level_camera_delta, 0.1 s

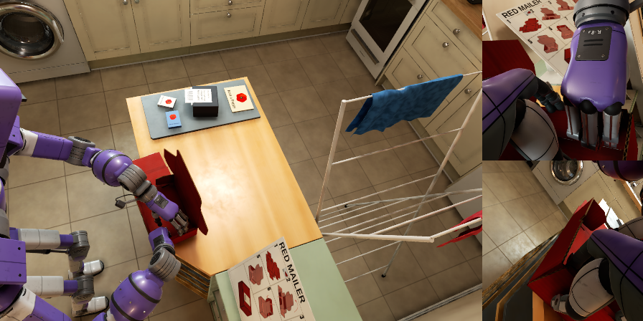R -139 1150 325, 19 97 16, -51 -4 86, 5, tips 14 36 124, 21 56 125, 4 56 124, -11 56 120. L -122 1112 373, 17 95 -27, -89 26 38, 75, tips 15 -3 125, 21 -91 125, 6 -94 123, -12 -92 122. Base. Camera 1986, 10 86 51, 99 -11 0

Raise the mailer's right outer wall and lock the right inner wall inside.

R501500501500500500495t499511497i500494498m500498499r499501501 L499518502503500507498t500500500i500500500m497505505r500500500 B500500500
